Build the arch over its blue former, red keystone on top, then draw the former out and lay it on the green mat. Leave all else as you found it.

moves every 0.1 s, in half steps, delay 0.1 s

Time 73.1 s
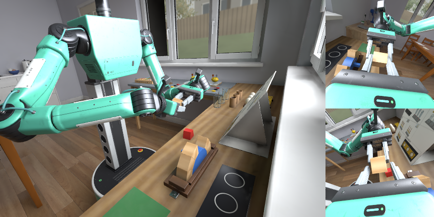C522 R513558402553540575578513439048e391541351 L514555403437517424422488562039e501578518

R499498502498500499460
R499498502500500500490
R499498502500500500490 L498498503500500500519
R499498502500500500490
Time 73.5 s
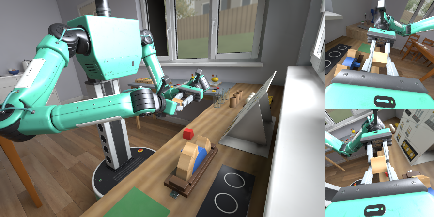C522 R513558402553540575578512438039e391541351 L514555403437517424422488562040e500578518

hold
hold
R497496498 L502498504
R488490486 L507496511
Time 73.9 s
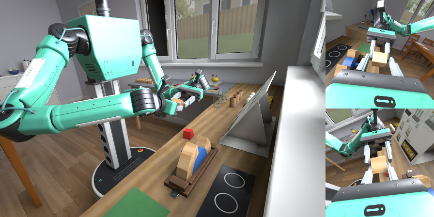C522 R513558402553540575578512438039e391541351 L514555403437517424422488562058e500578518

R480482471501502503500 L512494519
R475478461506506509500 L519492526
R479480461512510514500 L528494535
R495490474515516521500 L534500544502500497500e516496524
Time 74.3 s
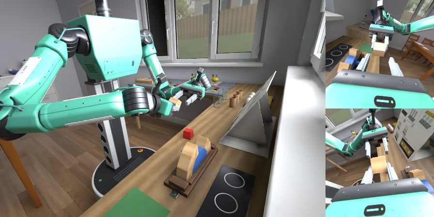C522 R509554393554539574574520436039e386537349 L519554409437517424422488562058e503578522

R507498488518520525500 L536512545505500491506
R513500494518520525500 L531530538510498487500
R511500493518520525500 L522544530512496484500
R510502492518520525500 L516552524514498481500
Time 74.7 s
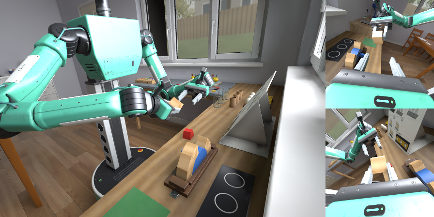C522 R511555390558540571558542430039e386535348 L525561417441527424420491559064e506577529

R510502492518520528500 L515556521516498482500
R511500493518520528500 L516558519516496482500e506498520
R510502492518520525500 L515562521514496481500e502500520
R510502492518520525500 L514564520513498482500e502500520
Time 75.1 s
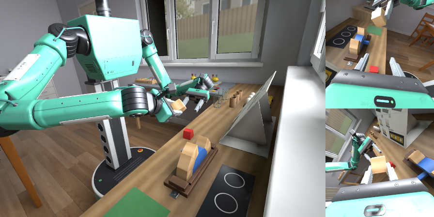C522 R513555388560542568536562430039e387533346 L529574421447544427418496557064e508577535

R510502492518520525500 L512560519512498484500
R510502492518520525500 L511552516510498487500
R511502490518520525500 L511540513509498489500
R511504490518520528500 L505526510507498492500
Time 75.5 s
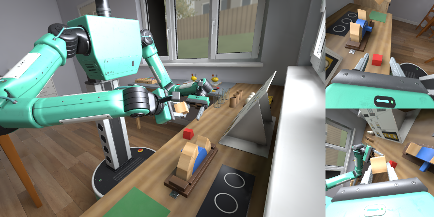C522 R516556386562544565512576436039e388530345 L532586424453555431417499555064e508576539

R510504492518520528500 L503516507503500495500
R509504494518520525500
R510504492518522525500
R508504491518522525500
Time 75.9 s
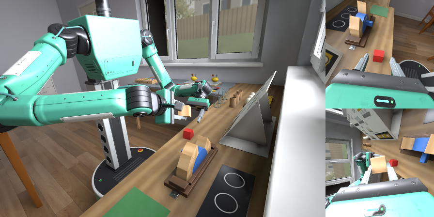C522 R518558384562547562490584447039e390528344 L532588425455557431417500556064e509576540

R508506491518520525500
R510508492519520526500
R510506492519520526500
R509508494517520527500
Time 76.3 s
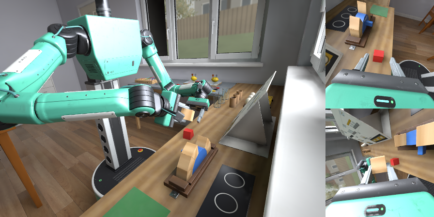C522 R520560381562551559463586465039e393526343 L532588425455557431417500555064e509576540

R509508494517520527500
R509508494519520526500
R510508492519520526500
R508510491518520525500
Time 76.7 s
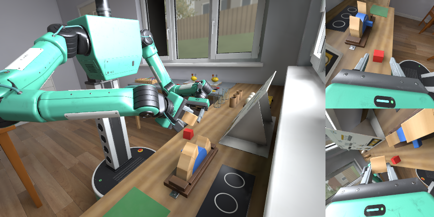C522 R522561380561554558445581482039e395524342 L532588425455557431417500555064e509576540

R508510491518520525500
R507510492518520525500
R509512494517520527500
R509510494517520527500
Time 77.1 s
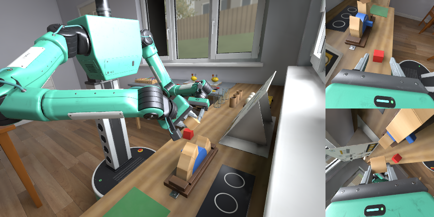C522 R525565377558559556427568505039e400522341 L532588425455557431417500555064e509576540

R509510494519520526500
R508512491519520526500
R507512492518520525500
R509512494518520525500e524490498
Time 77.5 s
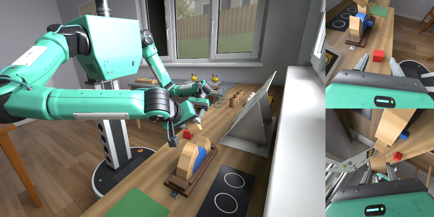C522 R527568375555562556417550526039e404521341 L532588425455557431417500555064e509576540

R509512494518520525500
R507512492518520525500
R507512492518520528500
R509510494519520526500
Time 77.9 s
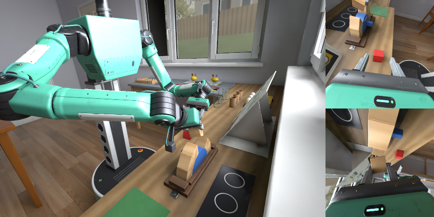C522 R529571373551564557415528545039e408519341 L532588425455557431417500555064e509576540

R509510494518520525500
R507512492516518524500
R506510494515516521500
R504506498511512516500
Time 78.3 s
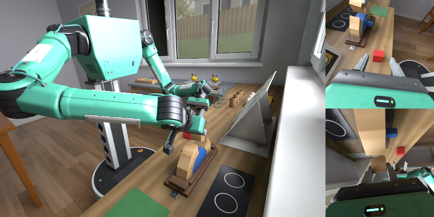C522 R531574371548565559419506559039e413519342 L532588425455557431417500555064e509576540

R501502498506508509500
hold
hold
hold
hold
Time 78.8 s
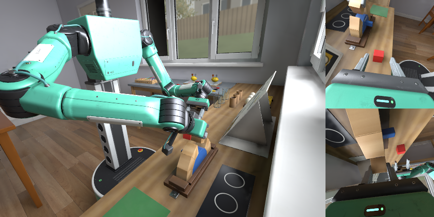C522 R531574371547565559421501562039e413519342 L532588425455557431417500555064e509576540

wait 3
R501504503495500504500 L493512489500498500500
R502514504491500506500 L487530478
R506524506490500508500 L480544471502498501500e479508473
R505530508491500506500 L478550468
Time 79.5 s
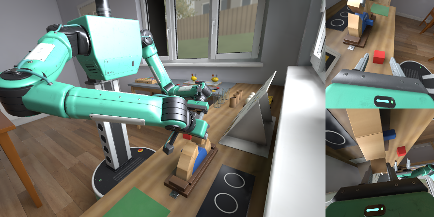C522 R532578371544570556421500562039e416518342 L530594420455557431416500555064e506577537

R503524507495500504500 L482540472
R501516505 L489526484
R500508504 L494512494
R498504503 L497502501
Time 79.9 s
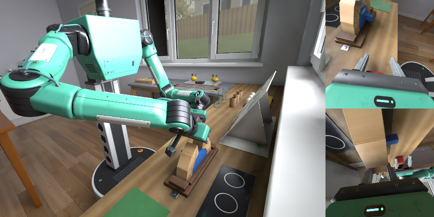C522 R533581372544572555421501562039e418519343 L527601416455557431416500554064e504578533

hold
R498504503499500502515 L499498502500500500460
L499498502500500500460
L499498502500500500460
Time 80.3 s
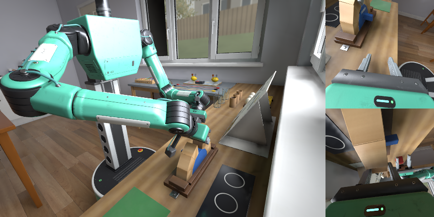C522 R532582372543572554421501562054e418519343 L527601416455557431416499554041e504578533

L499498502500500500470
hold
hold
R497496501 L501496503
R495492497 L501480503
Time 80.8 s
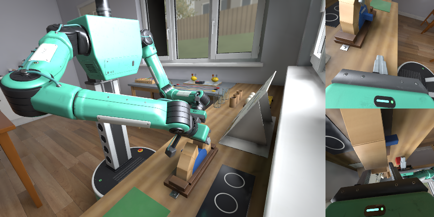C522 R532582372543572554421500562054e418519343 L527601416455557431416499554000e504578533

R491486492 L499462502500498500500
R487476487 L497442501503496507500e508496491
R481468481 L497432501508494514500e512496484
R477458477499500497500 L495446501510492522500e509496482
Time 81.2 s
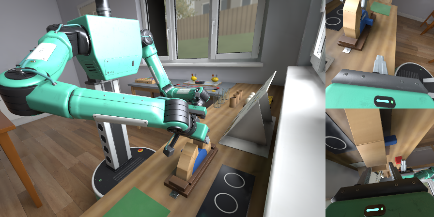C522 R531579370543572554421500562054e416517342 L527593416455557431415497553000e505578533

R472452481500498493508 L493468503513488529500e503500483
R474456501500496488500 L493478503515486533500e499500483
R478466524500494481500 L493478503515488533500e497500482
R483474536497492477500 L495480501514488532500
